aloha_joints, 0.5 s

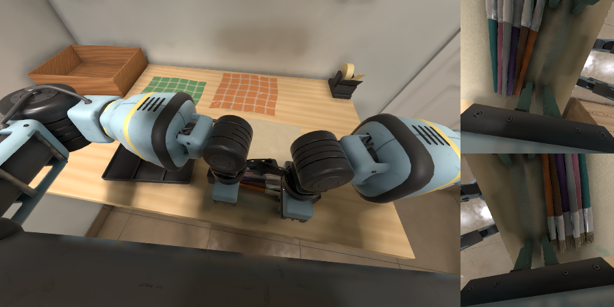R joints 113 36 -92 133 80 -90 13, 350 -114 13, 0 0 -100, 100 -9 0, 20. L joints 114 19 -92 119 82 -90 6, 368 22 13, -1 0 -100, -100 8 1, 20. Torso joints 339. Base. Head 5 55. Camera 207 6 428, 57 5 -82, 9 -100 0
[1.990, 0.327, -1.600, 2.080, 1.431, -1.564, 0.101, 0.19, 1.974, 0.626, -1.598, 2.324, 1.398, -1.570, 0.219, 0.18, 0.339, 0.000, 0.000, 0.000, 0.087, 0.961]

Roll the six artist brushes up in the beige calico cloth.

[1.986, 0.331, -1.605, 2.082, 1.424, -1.560, 0.091, 0.16, 1.969, 0.627, -1.603, 2.323, 1.389, -1.567, 0.217, 0.15, 0.338, 0.000, 0.000, 0.000, 0.087, 0.960]
